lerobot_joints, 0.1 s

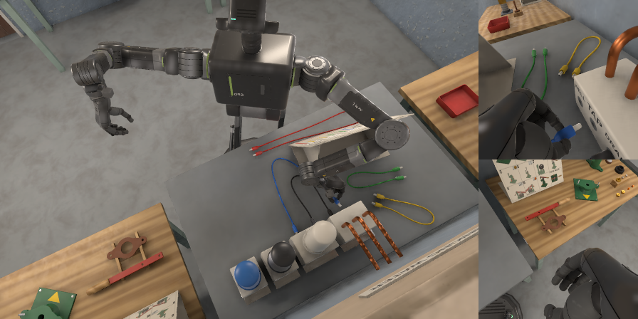R joints 130 97 -92 118 102 -105 57, 276 -409 1203, -22 42 -88, 84 -38 -39, 28, tips 15 25 124, 21 69 125, 4 68 125, -12 69 122, -28 71 110. L joints 93 54 -132 119 60 -95 -151, 333 388 890, 37 21 -90, 58 -81 5, 4, tips 16 -33 124, 16 -59 125, 7 -46 62, -10 -43 55, -22 -42 50. Torso joints 369. Base. Camera 740 132 2089, -40 -13 -91, -17 98 -6
{"right_j1.pos": 129.6, "right_j2.pos": 97.5, "right_j3.pos": -92.0, "right_j4.pos": 118.0, "right_j5.pos": 102.2, "right_j6.pos": -104.6, "right_j7.pos": 57.3, "right_grip.pos": 29, "right_thumb_x.pos": 14.6, "right_thumb_y.pos": 25.3, "right_thumb_z.pos": 124.4, "right_index_x.pos": 20.8, "right_index_y.pos": 68.5, "right_index_z.pos": 125.2, "right_middle_x.pos": 3.7, "right_middle_y.pos": 68.0, "right_middle_z.pos": 125.3, "right_ring_x.pos": -12.5, "right_ring_y.pos": 69.1, "right_ring_z.pos": 121.7, "right_little_x.pos": -28.0, "right_little_y.pos": 70.9, "right_little_z.pos": 109.5, "left_j1.pos": 92.6, "left_j2.pos": 53.8, "left_j3.pos": -132.3, "left_j4.pos": 119.2, "left_j5.pos": 59.9, "left_j6.pos": -95.3, "left_j7.pos": -151.3, "left_grip.pos": 4, "left_thumb_x.pos": 16.2, "left_thumb_y.pos": -33.1, "left_thumb_z.pos": 124.0, "left_index_x.pos": 15.6, "left_index_y.pos": -59.3, "left_index_z.pos": 125.3, "left_middle_x.pos": 6.9, "left_middle_y.pos": -45.6, "left_middle_z.pos": 62.0, "left_ring_x.pos": -10.1, "left_ring_y.pos": -43.4, "left_ring_z.pos": 54.9, "left_little_x.pos": -21.9, "left_little_y.pos": -42.4, "left_little_z.pos": 50.0, "t1.pos": 368.8, "forward.pos": 0.0, "left.pos": 0.0, "turn_left.pos": 0.0}

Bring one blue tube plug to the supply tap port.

{"right_j1.pos": 129.6, "right_j2.pos": 97.5, "right_j3.pos": -92.0, "right_j4.pos": 118.0, "right_j5.pos": 102.2, "right_j6.pos": -104.6, "right_j7.pos": 57.3, "right_grip.pos": 29, "right_thumb_x.pos": 14.6, "right_thumb_y.pos": 25.4, "right_thumb_z.pos": 124.4, "right_index_x.pos": 20.8, "right_index_y.pos": 68.9, "right_index_z.pos": 125.2, "right_middle_x.pos": 3.7, "right_middle_y.pos": 68.0, "right_middle_z.pos": 125.4, "right_ring_x.pos": -12.4, "right_ring_y.pos": 69.2, "right_ring_z.pos": 121.6, "right_little_x.pos": -28.0, "right_little_y.pos": 71.1, "right_little_z.pos": 109.5, "left_j1.pos": 92.8, "left_j2.pos": 54.0, "left_j3.pos": -132.8, "left_j4.pos": 119.6, "left_j5.pos": 58.8, "left_j6.pos": -95.0, "left_j7.pos": -152.1, "left_grip.pos": 0, "left_thumb_x.pos": 18.4, "left_thumb_y.pos": -52.1, "left_thumb_z.pos": 117.5, "left_index_x.pos": 18.6, "left_index_y.pos": -40.3, "left_index_z.pos": 118.1, "left_middle_x.pos": 6.9, "left_middle_y.pos": -45.6, "left_middle_z.pos": 62.3, "left_ring_x.pos": -10.2, "left_ring_y.pos": -43.5, "left_ring_z.pos": 54.7, "left_little_x.pos": -22.2, "left_little_y.pos": -42.4, "left_little_z.pos": 49.8, "t1.pos": 368.8, "forward.pos": 0.0, "left.pos": 0.0, "turn_left.pos": 0.0}
